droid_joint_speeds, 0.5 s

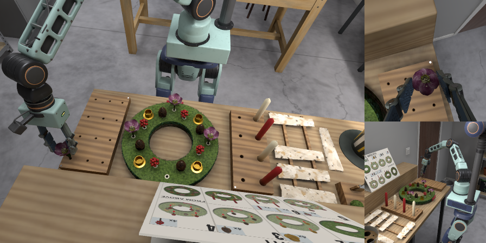R joints 53 55 30 71 -22 50 -24, 583 -367 76, 21 0 -98, 1 -100 0, 54. Torso joints 426. Base. Camera 853 7 716, -56 0 -83, -11 99 7

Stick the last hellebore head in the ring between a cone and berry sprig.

[0.01, -0.08, 0.02, -0.03, 0.04, 0.11, -0.02, 0.64, 0.000, 0.000, 0.000, 0.000]
